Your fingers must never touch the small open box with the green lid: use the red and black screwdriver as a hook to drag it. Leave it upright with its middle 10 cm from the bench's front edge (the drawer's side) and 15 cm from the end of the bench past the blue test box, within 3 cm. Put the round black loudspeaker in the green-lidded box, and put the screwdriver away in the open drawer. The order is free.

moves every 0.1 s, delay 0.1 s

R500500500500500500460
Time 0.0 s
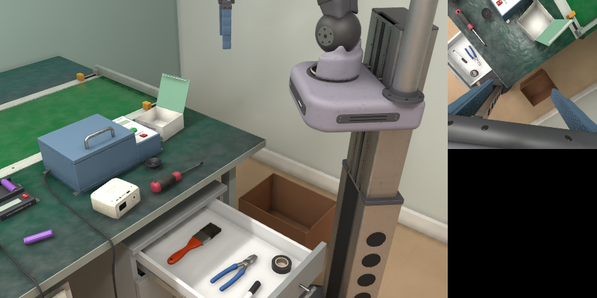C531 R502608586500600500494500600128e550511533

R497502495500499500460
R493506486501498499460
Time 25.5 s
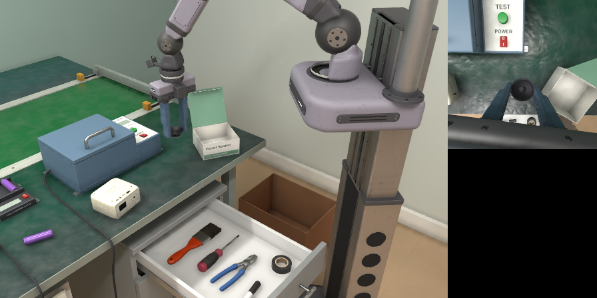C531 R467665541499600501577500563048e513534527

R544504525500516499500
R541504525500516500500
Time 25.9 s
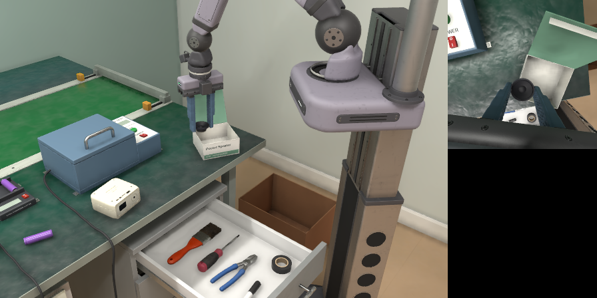C531 R485666551499600501590501544048e520529534

R518501511501507499500
R508501506
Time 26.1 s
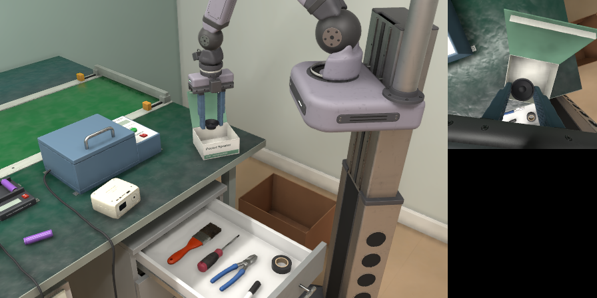C531 R492667555499600501593501536048e523528537

hold
hold
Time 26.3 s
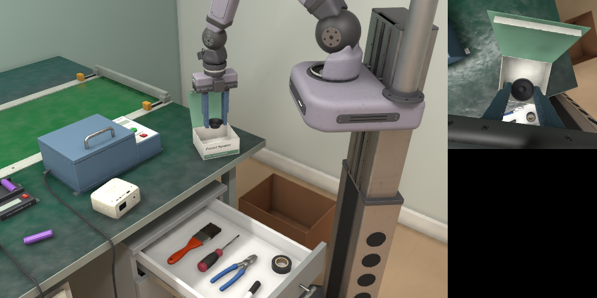C531 R494667557499600502594500533048e523528538

hold
R501507500499501500500
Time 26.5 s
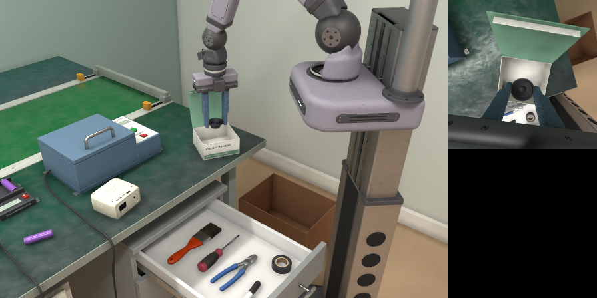C531 R494667557500600502594500533048e523528538

R501515501
R501523501
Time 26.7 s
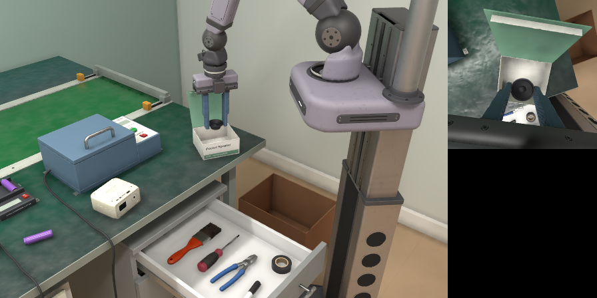C531 R494669557500600501595500532048e523529539

R500528500
R500528500
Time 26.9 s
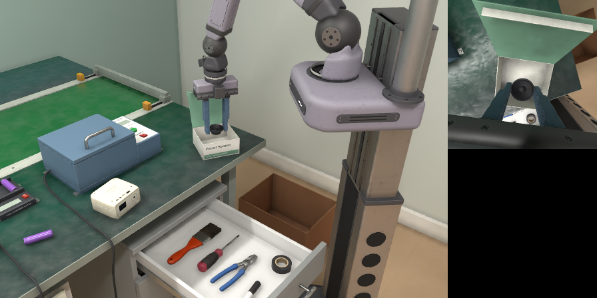C531 R495674557500600501595500532048e520532541

R500525500
R500519500
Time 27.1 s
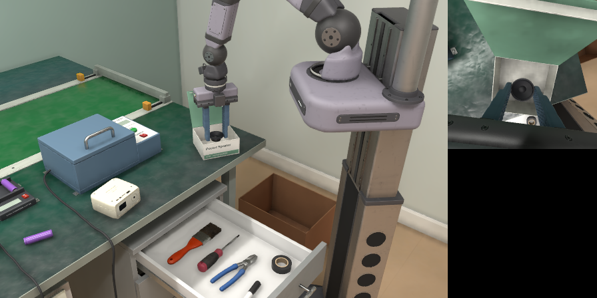C531 R495680557500600501595500532048e517537542

R501513500
R500509500
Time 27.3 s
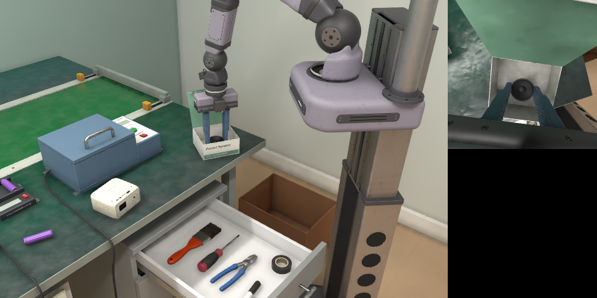C531 R494684557500600501595500532048e515540544

R500507500
R500504500
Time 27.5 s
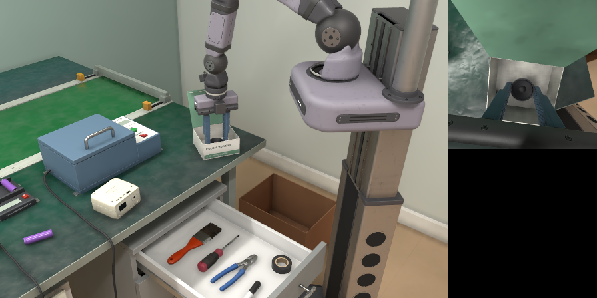C531 R495686557500600501595500532048e514542544

hold
hold
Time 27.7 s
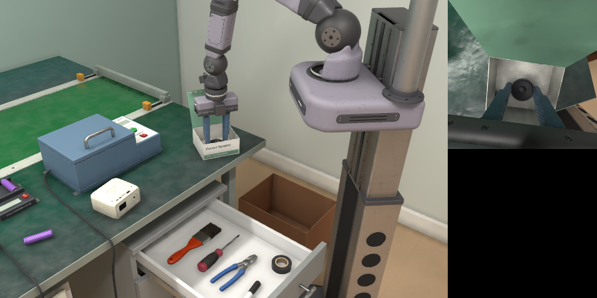C531 R495687557500600501595500532048e514543545

hold
R500500500500500500510
R500500500500500500507
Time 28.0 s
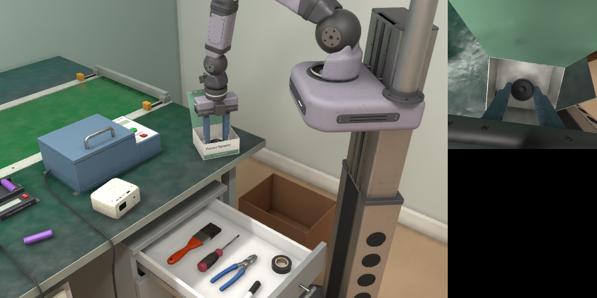C531 R495687557500600501595500532048e514543545

hold
hold
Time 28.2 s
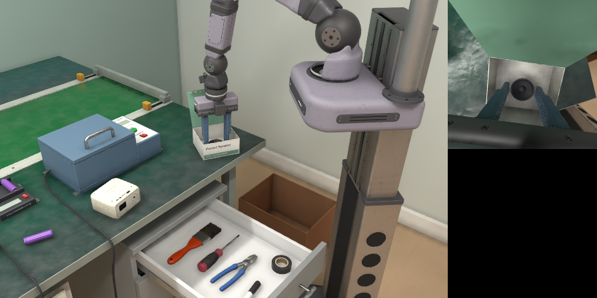C531 R495687557500600501595500532055e514543545

R500495500
R500487500
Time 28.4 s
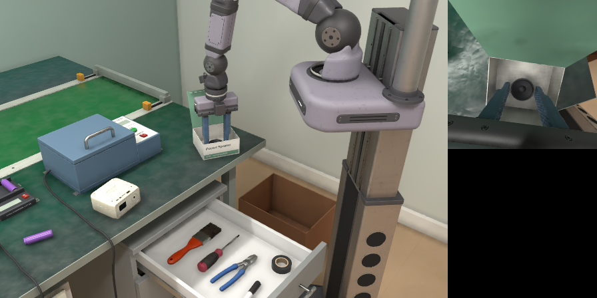C531 R495687557500600501595500532055e514543545

R500476500
R500466500
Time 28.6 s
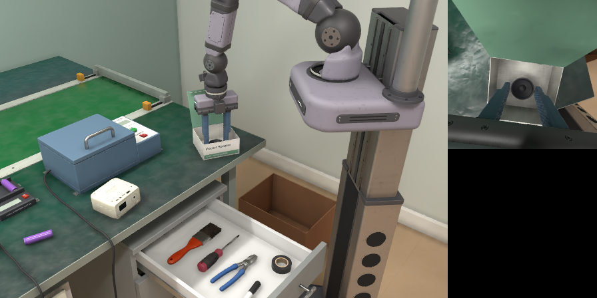C531 R494685557499600501595500532055e515541544

R500460499
R501459498
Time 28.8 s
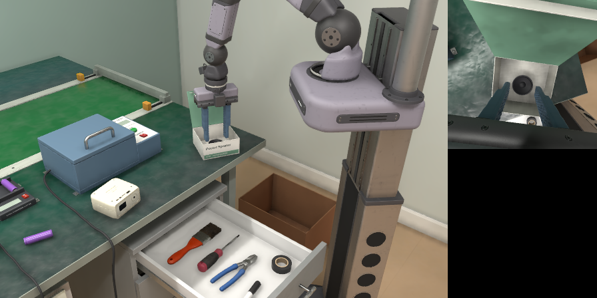C531 R495677557499600501595500532055e518535542

R504458495
R508456490
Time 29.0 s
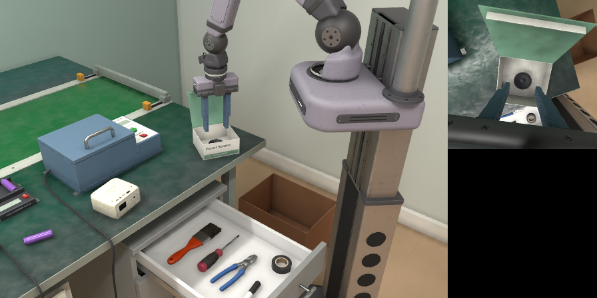C531 R495668557499600501595501532055e523528539

R510456486500500499540
R511458485500500499540
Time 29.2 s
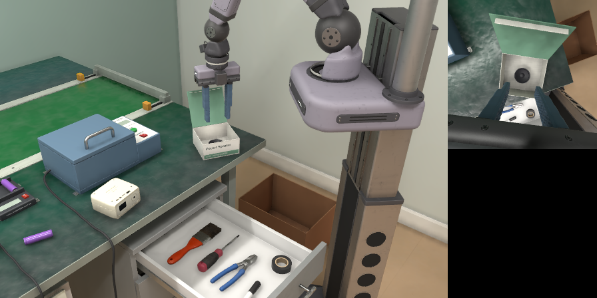C531 R496659555499600501595500532055e529522535

R510466488500500500539
R507475492
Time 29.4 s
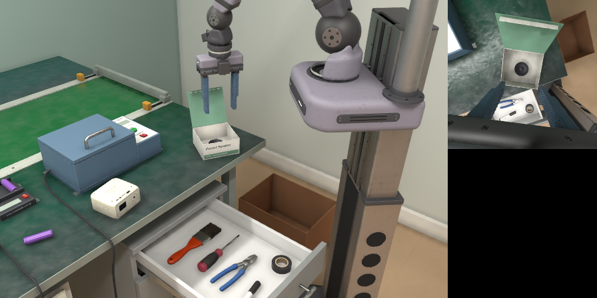C531 R499649551500600501595500532091e536516530

R504486495
R501495498499500499500
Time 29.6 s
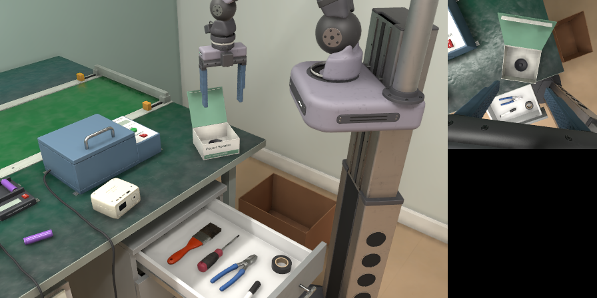C531 R500644549499600502595501532100e541512526

hold
hold
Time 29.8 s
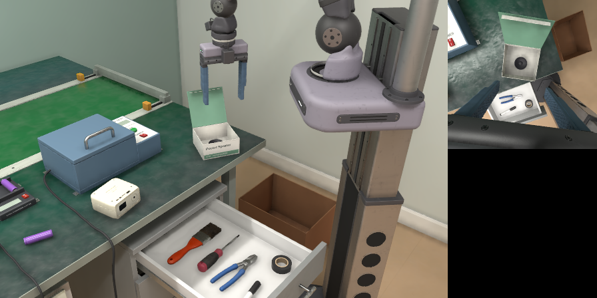C531 R501642549499600501595500532100e543512526

hold
hold
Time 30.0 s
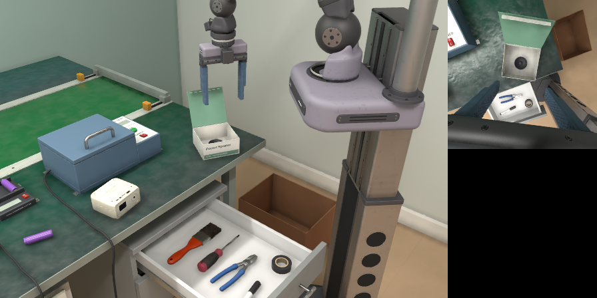C531 R501642549500600501595500532100e542512526

hold
hold
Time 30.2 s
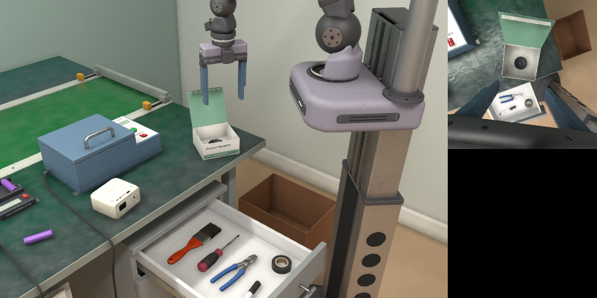C531 R501642549500600501595500532100e542512526

hold
hold
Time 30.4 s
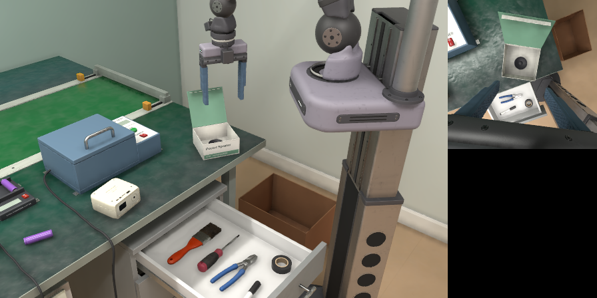C531 R501642549500600501595500532100e542512526

hold
hold
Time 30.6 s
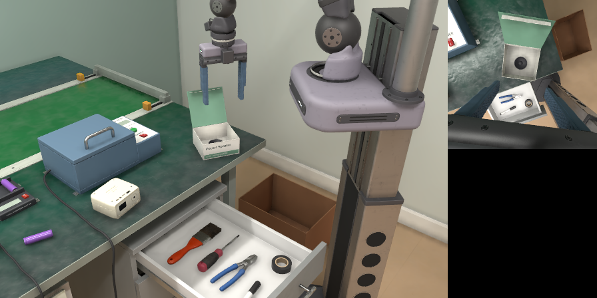C531 R501642549500600501595500532100e542512526

done
